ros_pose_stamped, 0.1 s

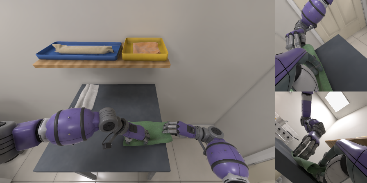R 413 -146 20, 25 78 -57, 0 59 81, 0, tips 16 44 122, 21 56 125, 4 54 124, -13 52 121. L 362 4 15, 0 -1 -100, -4 100 -1, 63, tips 15 -8 125, 21 -86 125, 4 -86 125, -13 -86 122. Base. Head 0 45. Camera 167 0 560, 71 0 -70, 0 -100 0
right_pose: {position: {x: 0.4129, y: -0.1461, z: 0.0200}, orientation: {x: 0.058, y: 0.884, z: 0.449, w: 0.114}}
right_gripper: {position: 0.0000}
right_thumb: {thumb_x: 0.0155, thumb_y: 0.0443, thumb_z: 0.1220}
right_index: {index_x: 0.0212, index_y: 0.0562, index_z: 0.1252}
right_middle: {middle_x: 0.0040, middle_y: 0.0542, middle_z: 0.1235}
right_ring: {ring_x: -0.0125, ring_y: 0.0516, ring_z: 0.1215}
left_pose: {position: {x: 0.3622, y: 0.0040, z: 0.0150}, orientation: {x: -0.018, y: 1.000, z: -0.003, w: 0.002}}
left_gripper: {position: 0.0629}
left_thumb: {thumb_x: 0.0151, thumb_y: -0.0080, thumb_z: 0.1246}
left_index: {index_x: 0.0213, index_y: -0.0857, index_z: 0.1252}
left_middle: {middle_x: 0.0040, middle_y: -0.0862, middle_z: 0.1252}
left_ring: {ring_x: -0.0127, ring_y: -0.0860, ring_z: 0.1219}
base: {forward: 0.0000, left: 0.0000, turn_left: 0.000}
head: {pan: -0.001, tilt: 0.780}

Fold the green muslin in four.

right_pose: {position: {x: 0.4139, y: -0.1395, z: 0.0295}, orientation: {x: 0.056, y: 0.894, z: 0.430, w: 0.115}}
right_gripper: {position: 0.0005}
right_thumb: {thumb_x: 0.0166, thumb_y: 0.0535, thumb_z: 0.1189}
right_index: {index_x: 0.0203, index_y: 0.0462, index_z: 0.1221}
right_middle: {middle_x: 0.0040, middle_y: 0.0531, middle_z: 0.1234}
right_ring: {ring_x: -0.0125, ring_y: 0.0508, ring_z: 0.1215}
left_pose: {position: {x: 0.3622, y: 0.0041, z: 0.0140}, orientation: {x: -0.018, y: 1.000, z: -0.003, w: 0.001}}
left_gripper: {position: 0.0631}
left_thumb: {thumb_x: 0.0152, thumb_y: -0.0077, thumb_z: 0.1246}
left_index: {index_x: 0.0213, index_y: -0.0859, index_z: 0.1252}
left_middle: {middle_x: 0.0040, middle_y: -0.0862, middle_z: 0.1255}
left_ring: {ring_x: -0.0127, ring_y: -0.0862, ring_z: 0.1219}
base: {forward: -0.0001, left: 0.0000, turn_left: 0.000}
